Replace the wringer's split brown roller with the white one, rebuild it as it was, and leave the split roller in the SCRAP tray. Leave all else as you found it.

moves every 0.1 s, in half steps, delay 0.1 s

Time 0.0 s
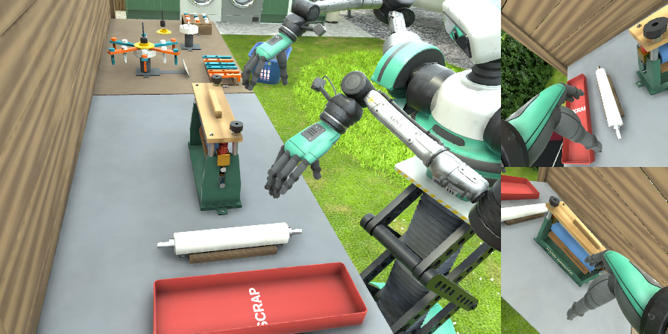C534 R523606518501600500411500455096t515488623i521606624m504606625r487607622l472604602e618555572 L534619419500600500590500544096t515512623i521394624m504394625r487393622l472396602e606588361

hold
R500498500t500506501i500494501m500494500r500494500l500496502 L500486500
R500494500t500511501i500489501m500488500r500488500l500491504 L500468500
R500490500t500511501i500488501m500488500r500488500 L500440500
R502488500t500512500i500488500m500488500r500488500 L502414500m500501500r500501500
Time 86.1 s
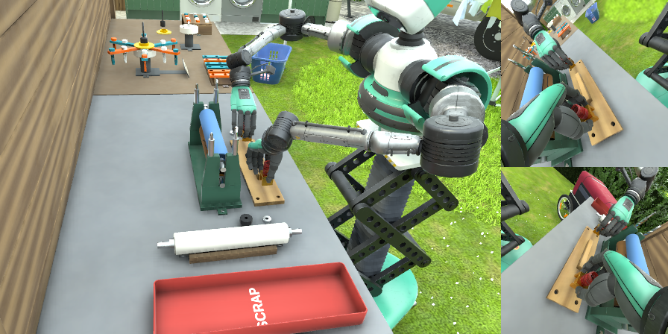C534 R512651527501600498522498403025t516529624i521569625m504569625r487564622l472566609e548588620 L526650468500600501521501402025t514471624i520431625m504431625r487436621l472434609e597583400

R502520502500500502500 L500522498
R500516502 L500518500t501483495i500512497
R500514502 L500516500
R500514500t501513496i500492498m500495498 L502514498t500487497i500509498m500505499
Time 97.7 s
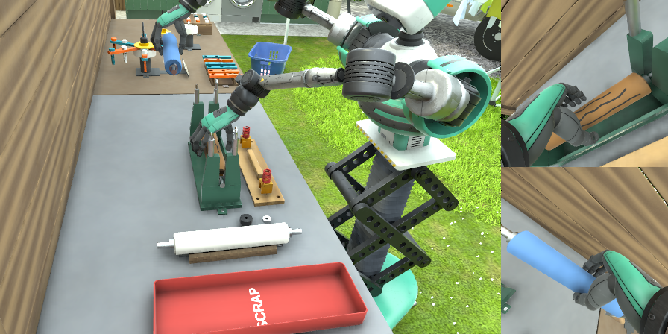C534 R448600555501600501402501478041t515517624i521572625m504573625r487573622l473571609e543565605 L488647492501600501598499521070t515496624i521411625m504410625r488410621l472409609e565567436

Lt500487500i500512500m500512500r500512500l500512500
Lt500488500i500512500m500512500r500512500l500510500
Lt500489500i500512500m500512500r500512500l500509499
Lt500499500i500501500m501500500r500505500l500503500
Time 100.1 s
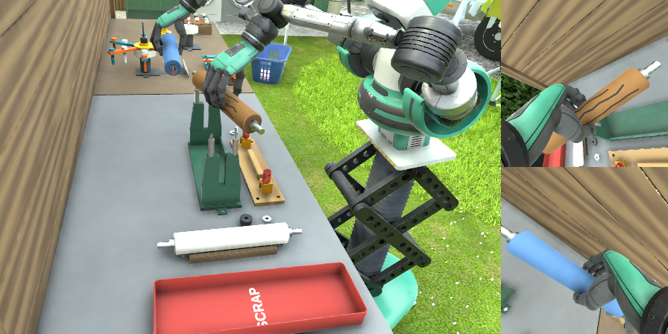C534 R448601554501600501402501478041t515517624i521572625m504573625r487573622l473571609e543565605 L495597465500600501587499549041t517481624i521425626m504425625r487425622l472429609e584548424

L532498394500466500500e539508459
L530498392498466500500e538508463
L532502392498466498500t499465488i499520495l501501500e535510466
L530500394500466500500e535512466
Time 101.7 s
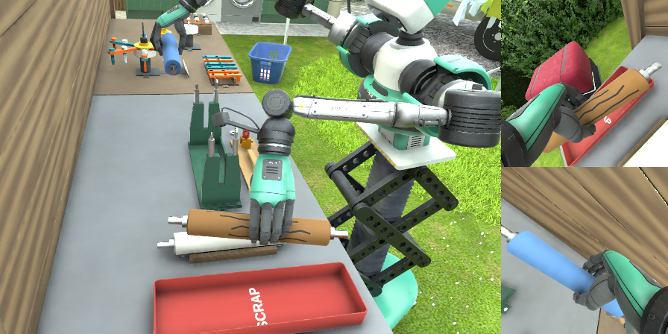C534 R448600554501600501402501478041t515517624i521572625m504573625r487573622l473571609e543565605 L515627386501600501504499600041t516481624i521425625m504425625r488425622l473428609e601569401

L517576448498470500500e484528501
L512556460498476502500e483518505
L510538471500484502500
L505514487500492502500
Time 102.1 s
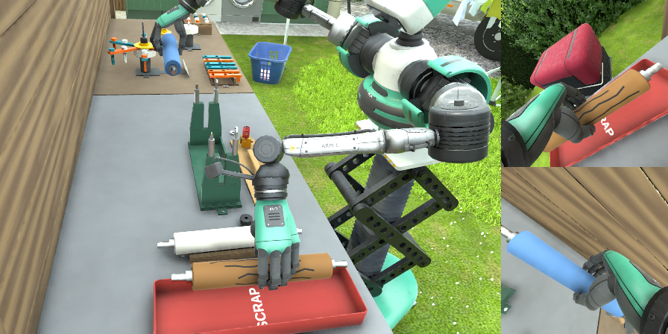C534 R448601554501600501402501478041t515517624i521572625m504573625r487573622l473571609e543565605 L517643376501600501484500599041t515481624i521425625m504425625r488425622l473428609e598576401

L505502497
hold
hold
hold
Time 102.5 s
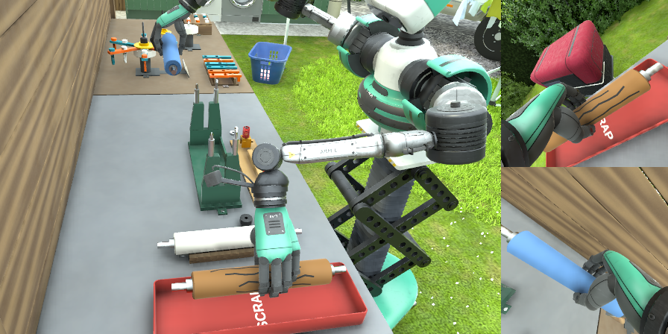C534 R448601554501600501402501478041t515517624i521572625m504573625r487573622l473571609e543565605 L517645375501600500482500598041t515481624i521425625m504425625r488425622l473428609e597577401

hold
L504510501
Rt501534490i499482495m501490497r500497500l499498500 L504526501500502500500
L504546503
L502550502500504500500e494528499
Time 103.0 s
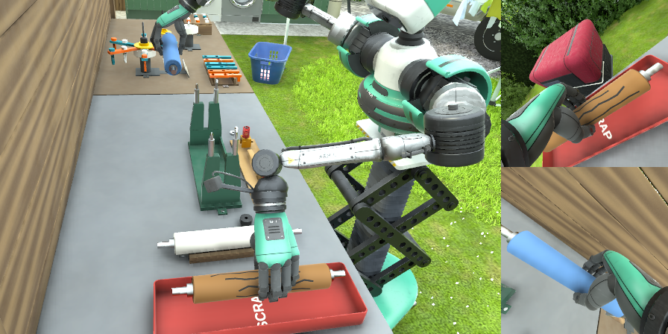C534 R448600554501600501402501478041t515517624i521572625m504573625r487574622l472571609e543565605 L518649375501600500483500599041t515481624i521425625m504425625r488425622l473428609e597578401

L502544502t500464488r501505499e494530499
Rt501533490l500497499 L502528500e496522499
L504516501e496506501
L504516501t499472492i500515497m500508498r500504499l500501500
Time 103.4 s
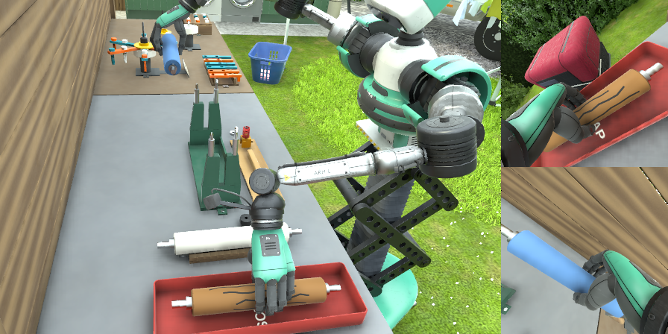C534 R448601554501600501402501478041t515517624i521572625m504573625r487573622l472570609e543565605 L517658375501600501484500599041t515481624i521425625m504425625r488425622l473428609e596583401

L502508500t499490498i500505499m500503499r500501500
Lt500501500i500499500m500499500r500499500l500499500
Lt500501500
Lt500501500i500498500m500498500r500498500l500497500
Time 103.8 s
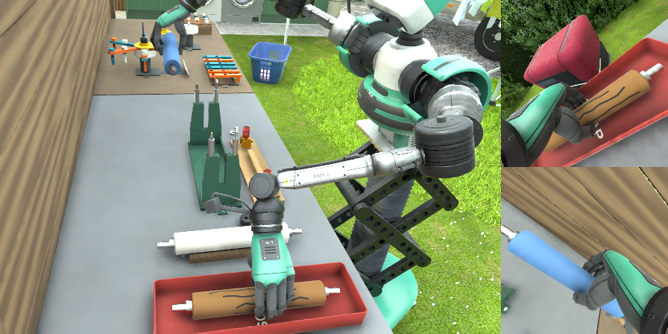C534 R448600555501600501402501478041t516517624i521572625m504573625r487573622l472570609e543565605 L517660375501600500484500599045t515484624i521424625m504424625r488424622l473427609e595584401

L504498501t500501500i500498500m500497500r500497500l500497500
Lt500505500i500494500m500494500r500494500l500492500
Lt500511500i500490500m500490500r500489500l500488500
Li500490500m500490500r500490500l501490500
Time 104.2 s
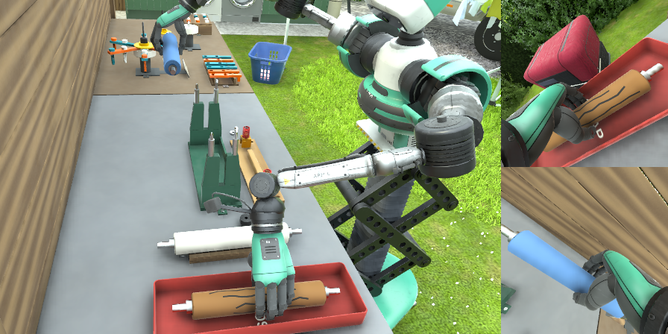C534 R448600555501600501402501478041t516517624i521572625m504573625r487573622l472570609e543565605 L518660375501600500484500599052t515487624i521420626m504419625r488419622l473422610e595584401

Lt500506500i500495500m500495500r500495500l501494500
Lt500501500
Rt499533490r500496499l501498500 Ll500498500
L502496500l499497499
L502482500
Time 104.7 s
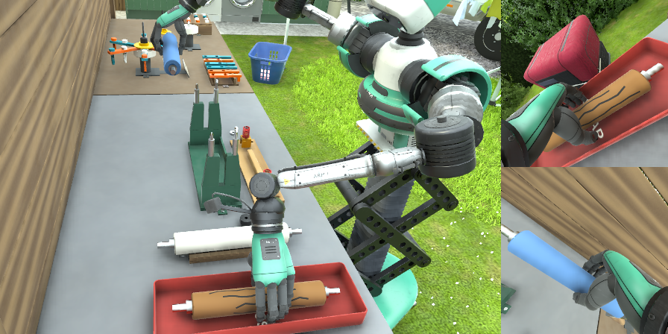C534 R448600555501600501402501478041t515517624i521572625m504573625r487573622l472570609e543565605 L518660375501600501484500599067t515494624i521412626m504412625r488412622l473413610e595584401

L502462500
L502436500
L500420508t500502500i500498500m500498500r500498500l499495499
L491426533502498500500
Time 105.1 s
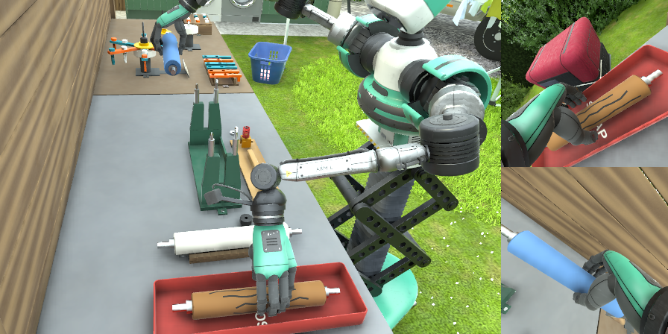C534 R448600554501600501402501478041t515517624i521572625m504573625r487573622l472570609e543565605 L518653375501600500484500599066t515494624i521412626m504412625r488412622l473413610e597582400

L481446562e479476514
L473472584502496500500e467480522
L469488594502496500500e456488528
L468496596504496501500e451496531
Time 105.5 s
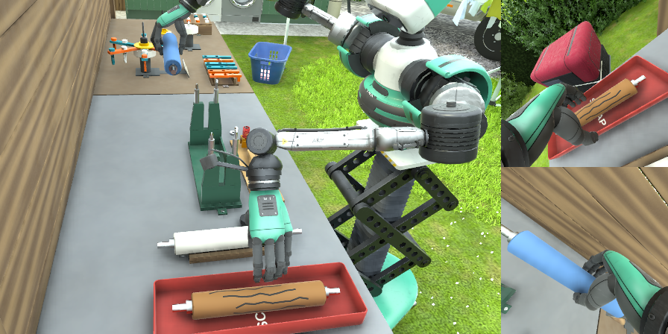C534 R448600554501600501402501478041t515517624i521572625m504573625r487573622l472570609e543565605 L514642386500600501483499598070t515496624i521411626m503410625r488410622l472409608e594577402

L469496594e455498532
L472498588504496501500e454496536
L475498583
L479496563502498500500
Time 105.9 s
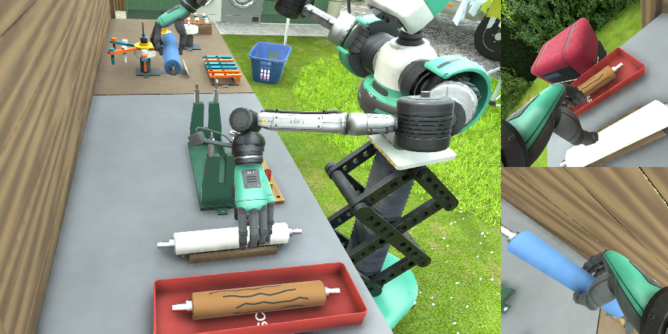C534 R448600555501600501402501478041t515517624i521572625m504573625r487573622l472570609e543565605 L507642406500600503480497598070t515496624i521411626m503410625r488410622l472408608e584576409

L487498544502498500500
L494498521
hold
hold
